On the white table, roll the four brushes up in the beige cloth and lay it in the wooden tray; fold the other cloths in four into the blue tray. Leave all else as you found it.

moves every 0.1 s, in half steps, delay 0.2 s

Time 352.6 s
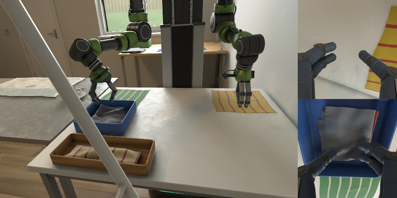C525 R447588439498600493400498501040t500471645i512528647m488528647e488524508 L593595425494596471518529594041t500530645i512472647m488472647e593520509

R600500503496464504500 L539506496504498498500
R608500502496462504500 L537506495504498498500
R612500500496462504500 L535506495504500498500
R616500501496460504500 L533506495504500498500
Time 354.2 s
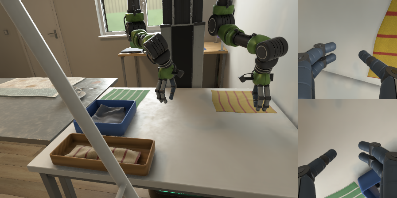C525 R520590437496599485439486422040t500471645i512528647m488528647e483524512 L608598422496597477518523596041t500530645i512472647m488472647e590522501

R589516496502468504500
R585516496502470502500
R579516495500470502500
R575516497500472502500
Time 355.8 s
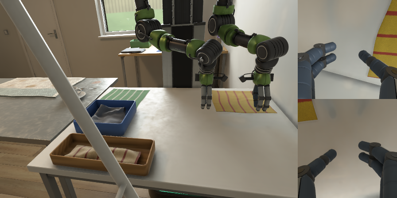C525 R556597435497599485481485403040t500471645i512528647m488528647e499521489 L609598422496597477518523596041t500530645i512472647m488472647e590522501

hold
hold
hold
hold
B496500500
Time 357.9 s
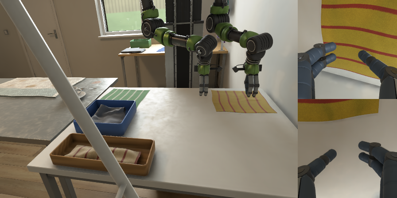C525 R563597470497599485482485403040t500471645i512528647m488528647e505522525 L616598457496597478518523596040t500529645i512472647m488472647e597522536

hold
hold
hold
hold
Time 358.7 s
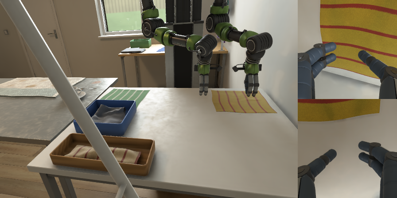C525 R564597470497599485482485403040t500471645i512528647m488528647e506521524 L616598458496597478518523596040t500529645i512472647m488472647e597522536

R540504506 L537504511506500499500
R546506506504500498500 L541506514508500499500
R545510510506500499500 L543508514508500499500
R545512510506500499500 L543510514510500497500
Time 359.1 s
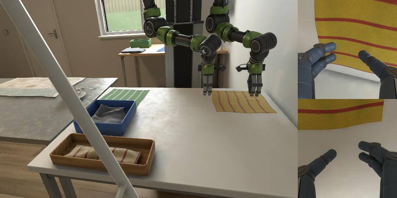C525 R570598470498599487481487403040t500471645i512528647m488528647e510520521 L622599459496598482518519597040t500529645i512472647m488472647e596523533

R543514512506500499500 L541512516510500497500
R539516512506500499500 L537516515512500497500
R537520511506500499500 L533518515510500497500
R531522513508500499500 L527520515510500497500
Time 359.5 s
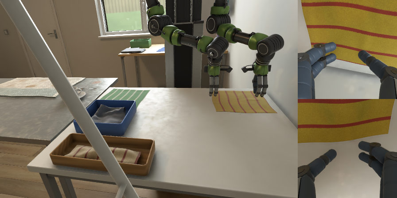C525 R578600472498600491481491402040t500471645i512528647m488528647e516518517 L629601462498599488519512597040t500529645i512472647m488472647e596523529

R527522513506500499500 L523520516510500497500
R519524512508500497500 L519524514512500497500
R515526511508500497500 L515526511512500497500
R509528509508500497500 L509526509510500497500
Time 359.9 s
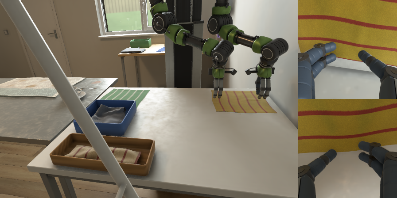C525 R583605474499600495481495402040t500471645i512528647m488528647e521515513 L634605464499600494519506598040t500529645i512472647m488472647e597523526

R507526509506500499500 L505524507508500499500
R503516506504500498500 L504516504506500499500
hold
hold
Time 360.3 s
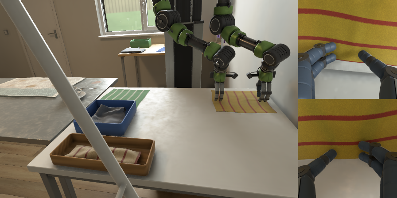C525 R585609475500600500481500402040t500471645i512528647m488528647e525512510 L635609465500600500519500598040t500529645i512472647m488472647e599524522

hold
hold
L498498502
hold
L496498502
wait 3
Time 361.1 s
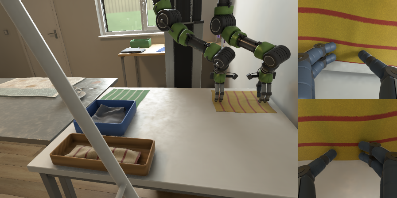C525 R585609475500600500481500402040t500471645i512528647m488528647e525512510 L635609465500600501519499598040t500529645i512472647m488472647e599524522

hold
R498502502 L500500502
R498504502 L500502502
R500506502 L500504502
R500506502 L498506502
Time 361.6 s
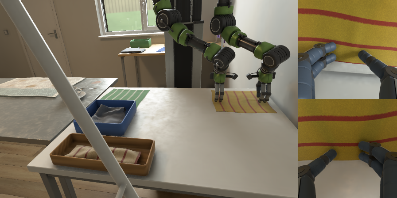C525 R585610475500600500481500402040t500471645i512528647m488528647e525512509 L635610465500600501519499598040t500529645i512472647m488472647e599524522

R500508502 L498506502
R498508504 L498508502
hold
R498506504
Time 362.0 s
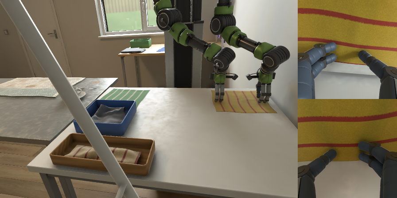C525 R585610475500600500481500402039t500471645i512528646m488528646e526512509 L635610465500600500519500598039t500529645i512472646m488473646e599524521

Rt500499500 L500504504m500499501
Lm500498501
Rt500504500i500495500m500496500 L498506504t500496501i500504501m500504501
Lt500496500
Rt500504500 Lt500495500i500504500
Rt500504500i500496500m500496500 L500506504t500495500i500505500m500505500
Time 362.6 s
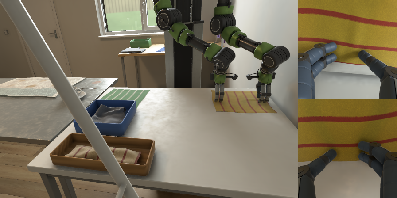C525 R585610475500600500481500402037t500473645i512526646m488527646e526512509 L635610465500600500519500598037t500527646i512474647m488474647e599524521

Rt500504500i500496500 L500504504t500495500i500505500m500505500
Rt500504501i500496501m500496501 Lt500495500i500505500m500505500
Rt500504501i500496501 Lt500495500i500505500m500505500
Rt500504500i500496500m500496500 L498506504t500496500i500504500m500504500
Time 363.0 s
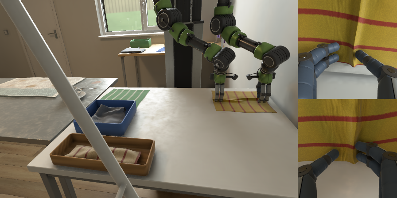C525 R585610475500600500481500402028t500477645i512521646m488523646e526512509 L635610465500600500519500598025t500522645i512479646m488479646e599524521

R496506504t500505500i500495500m500496500 Lt500496500i500504500m500504500
Rt500505500i500495500m500496500 L498504504t500496500i500504500m500504500
Rt500505500i500495500m500496500 Lt500496501i500504501
Rt500505500i500495500m500496500 Lt500496501i500504501m500503501
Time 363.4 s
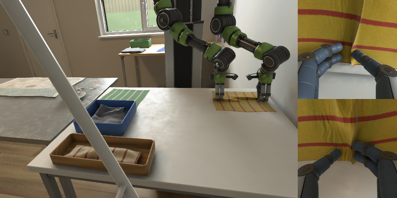C525 R585610475500600500481500402018t500482645i512516646m488518646e526512509 L635610465500600500519500598015t500516645i512484646m488484646e599524521

Rt500505500i500496500 Lt500496501i500504501m500503501
Rt500504500i500496500m500497501 L498506504t500495500i500505500m500504500
R498506504t500504500i500496500m500497501 Lt500495500i500505500m500505500
Rt500504500i500496500m500497500 Lt500495500i500505500m500505500
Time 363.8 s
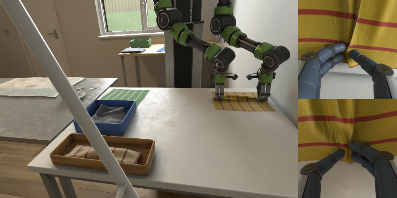C525 R585610475500600500481500402007t500488645i512511646m488514646e526512509 L635610465500600500519499598006t500511646i512489647m488488647e599524521

R498508504t500504500i500496500m500496500 Lt500499500i500505500m500504500
Rt500504500i500496500 L500506502t500501500i500505500m500505500
R496506504t500505500i500495500m500496500 L500506502i500506500m500505500
Rt500499500i500501500 Li500501500m500505500
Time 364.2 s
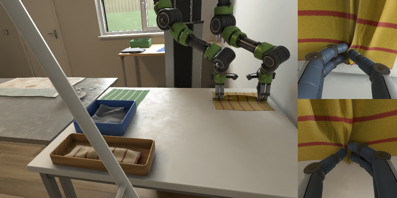C525 R585610475500600500481500402000t500492645i512508646m488510646e526511508 L635610465500600501519499598000t500509646i512493647m488493647e599524521

Rm500495500 Lm500505500
Rt500500499m500495500 Lt500493497i500505498m500504498
Rm500495500 L498504504t500484492i500513494m500510494
Rt500506498i500496499m500497499 Lt500476486i500519490m500517490
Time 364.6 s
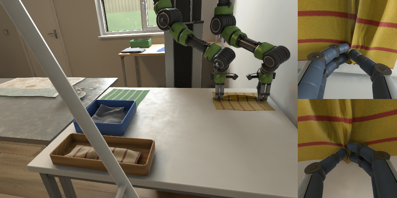C525 R585610475501600500481500402000t500491646i512509647m488508646e526512509 L635610465500600500519500598000t500511646i512494647m488496647e599524521

Rt500515493i500489495m500491495 L498504504t500475486i500520490m500518490
Rt500523487i500482491m500484491 L500504504
Rt500524486i500481491m500482491 L500504504i500519490
Ri500483492
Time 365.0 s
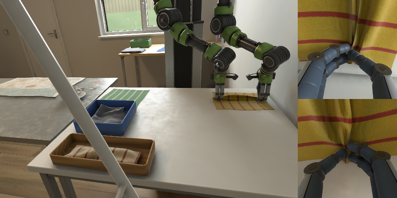C525 R585610475500600500481500402000t500493645i512507646m488507646e526512509 L635610465500600501519499598000t500509645i512496646m488497646e599524521

hold
L500506504
R496506504
R496508504
L500504504
hold
R495506506 L500506504
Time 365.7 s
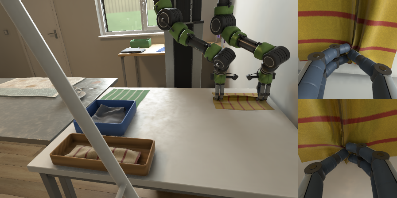C525 R585610475500600500481500402000t500494644i512506645m488507645e527511508 L635610465500600500519500598000t500509645i512496646m488497646e599524521

hold
hold
hold
L500504504
R496508504
L500506504
hold
R495506506
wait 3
R494498501496500502500 L496496502496500500500
R490488497492500503500 L494486497490500501500
R487474493488500503500 L490476495486500503500
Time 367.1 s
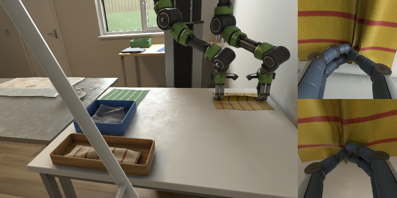C525 R585610475500600499481499402000t500494644i512506645m488507645e526512509 L635610465500600500519500598000t500509645i512496646m488497646e599524521

R485464491484500502500 L487466491482500502500
R479460488482500504500 L483460490480500502500
R477458486480500504500 L479456486480500502500
R474454481479500506500 L475454484480500504500
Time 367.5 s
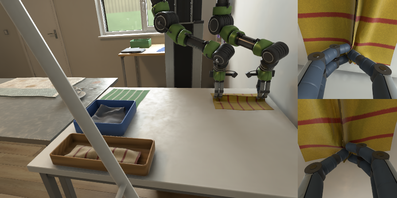C525 R583605473498600491481491402000t500494644i512506645m488506645e521516514 L633605463498600491518509598000t500509645i512496646m488497646e597523527

R470450477477500506500 L472452477478500504500
R464446473477500506500 L466446475478500504500
R459442470476500504500 L461442470476500504500
R451440467476500504500 L453438467475500506500
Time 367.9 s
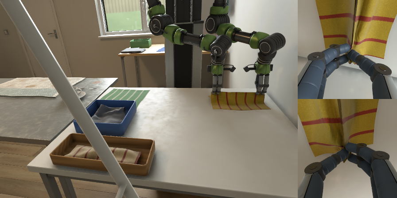C525 R578597468495598478482478404000t500494644i512506645m488506645e515519520 L629597459496598478518522596000t500509645i512496646m488497646e595523533

R445440467475500506500 L445438465473500506500
R441444464475500506500 L441442464473502506500
R437452464475500506500 L437448464473502506500
R433460466478500504500 L433458466478500504500
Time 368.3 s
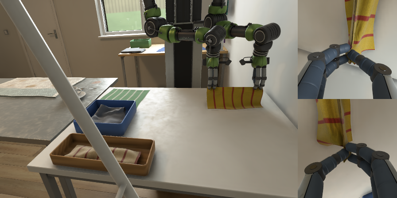C525 R569587462493593465483464408000t500494644i512505645m488506646e508521525 L620587453494593464517536592000t500508645i512496646m488497646e594521538

R429468467484500504500 L429466465484500502500
R425472469490500503500 L423472469490500503500
R421476468492500501500 L419476468492500503500
R414478472494500501500 L414478470494500501500
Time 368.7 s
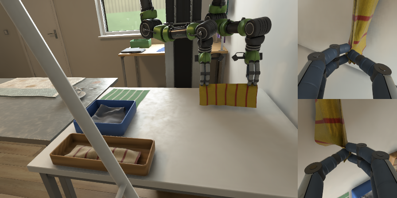C525 R558580456491589455484454413000t500494644i512505645m488506646e502523529 L608581447492589455517546587000t500508645i512496646m488497646e597521542

R410480474494500501500 L412480472494500501500
R410482476494500503500 L410482474
R410484478 L408484475494500501500
R410486479494502501500 L408486477
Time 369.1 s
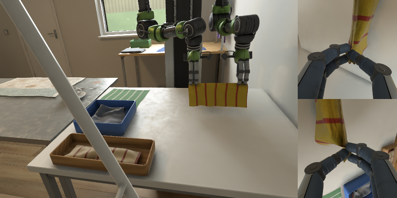C525 R543577451491587452484451414000t500494644i512505645m488506646e496523533 L594577441492587452516549586000t500508645i512496646m488497646e602521539

R411490482494502501500 L409490481494502501500
R413494486 L413492484
R417496488496500502500 L417496488496500502500
R423496491496500502500 L421498491498500502500
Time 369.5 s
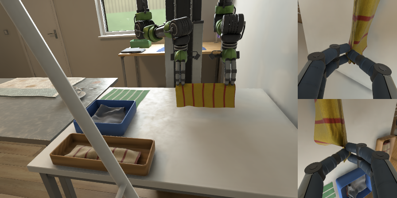C525 R528575447491586450484449416000t500494644i512505645m488506646e493524538 L578575437491586449516552584000t500508645i512496646m488497646e605522534

R426498493 L426500493
R430498495 L430500495
R434498496 L434500496
R440498498 L438500498
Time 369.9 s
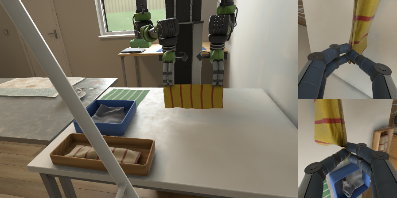C525 R515575445490585448484447416000t500494644i512505645m488506646e492524541 L565575436491585448516553583000t500508645i512496646m488497646e605523528

R444500499 L444500499
R450500501 L450500499
R458500500 L458500500
R472498501 L472500501
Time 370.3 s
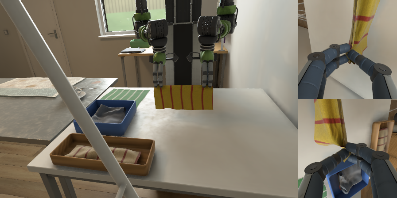C525 R505575444490585448484447416000t500494644i512505645m488506646e491524543 L555575435490585448516553583000t500508645i512496646m488497646e603524523

hold
hold
hold
hold
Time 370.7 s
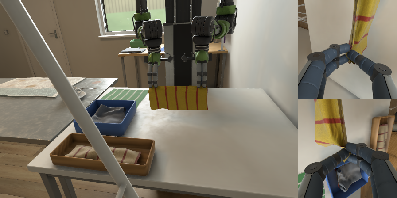C525 R501575444490585448484447416000t500494644i512505645m488506646e492524544 L551575435490585448516553583000t500508645i512496646m488497646e602524521

hold
hold
R502500502 L504500502
hold
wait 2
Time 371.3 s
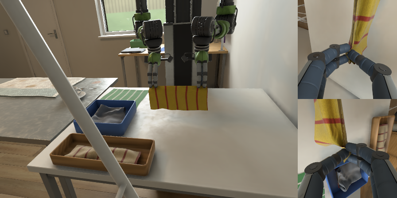C525 R501575444490585448484447417000t500494644i512505645m488506646e492524544 L552575435490585448516553584000t500508645i512496646m488497646e602524521

hold
hold
R500506502 L502508502
R502514504 L502516504
R501524508502500500500 L503526508
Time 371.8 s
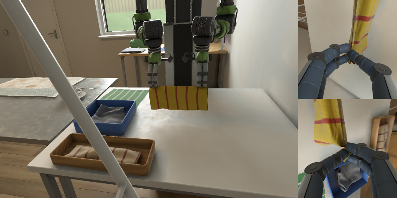C525 R501575444490585448484447417000t500494644i512505645m488506646e492524544 L552575435490585448516553583000t500508645i512496646m488497646e602524521

R503528512 L503528510
R503530514 L503528512
R502528516 L502528516502500500500
R504526520502500500500 L504526520
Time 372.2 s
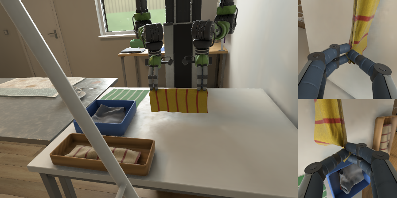C525 R502580446490585449484448416000t500494644i512505645m488506646e491524545 L552580436490585448516553584000t500508645i512496646m488497646e603524522

R504522524 L504522524
R505516531502500498500 L505518531502500500500
R507514537502500498500 L507514537504500498500
R508510543 L510512543
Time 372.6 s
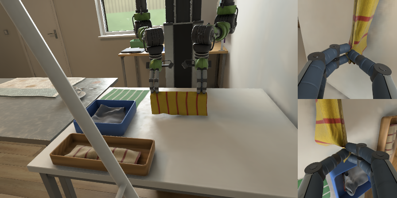C525 R502584449490586450484449415000t500494644i512505645m488506646e491523548 L553584440490586449516552584000t500508645i512496646m488497646e604524524

R509510549504500500500 L511510549
R509512551 L509512551502500500500
R509514553504500500500 L509512551504500500500
R507516549504500498500 L510516547
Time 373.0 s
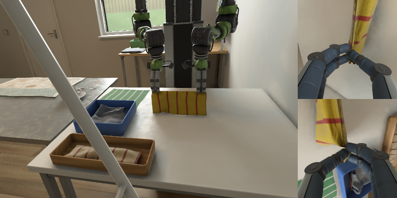C525 R504586457490587452484451415000t500494644i512505645m488506646e489523553 L554586448491587451516550585000t500508645i512496646m488497646e608523529

R508520547 L510520545504500498500
R508524543504500498500 L508524543
R508528543 L508528543504500498500
R506530541504500500500 L508530541
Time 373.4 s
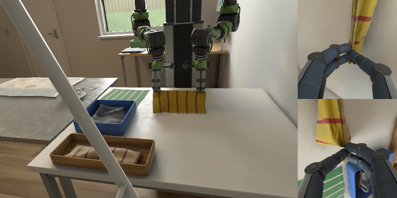C525 R505589465491588453484452414000t500494644i512505645m488506646e488522559 L556590455492588453516548586000t500508645i512496646m488497646e612522533

R506532541 L508532539504500500500
R506532539504500498500 L508532539504500500500
R506532539 L507532537504502500500
R507530537504500498500 L509530537504502498500
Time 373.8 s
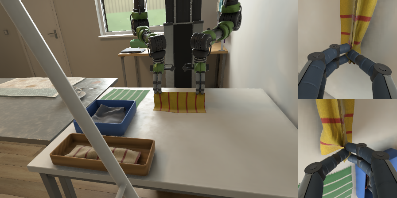C525 R506595472491589455484454413000t500494644i512505645m488506646e486521563 L557595462492589455516546587000t500508645i512496646m488497646e615521535

R507528535 L509530535504500498500
R507528533504500498500 L507528535506500499500
R505526533506500499500 L505526531506500501500
R505524531508500499500 L505526531506500501500
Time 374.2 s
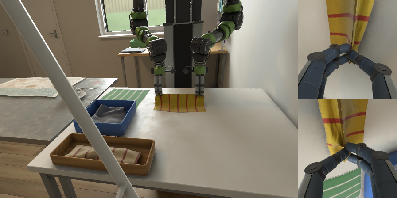C525 R508600478492590457483456412000t500494644i512505645m488506646e484520565 L558600468492590457517544588000t500508645i512496646m488497646e618521536

R503522528 L507524529506500499500
R504522526506500499500 L506522527506500499500
R504520524506500499500 L506520523506500499500
R504518520 L504518520
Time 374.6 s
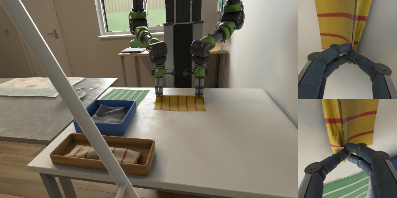C525 R509604483492592460483460410000t500494644i512505645m488506646e483520566 L559605473492591460517541590000t500508645i512496646m488497646e619520537

R502514516504500500500 L504514516504500498500
R501510512 L503508512
L501504506
hold
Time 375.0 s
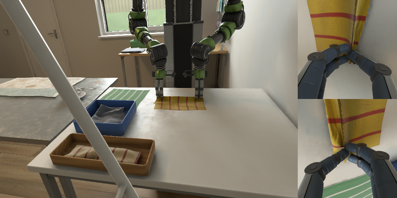C525 R509607486492593463483462409000t500494644i512505645m488506646e482519566 L560607476493592462517538591000t500508645i512496646m488497646e619520537

hold
hold
R500488498 L500488498
R500476496498500500500 L500476498498500502500
R498462496496498500500 L500462496496500502500
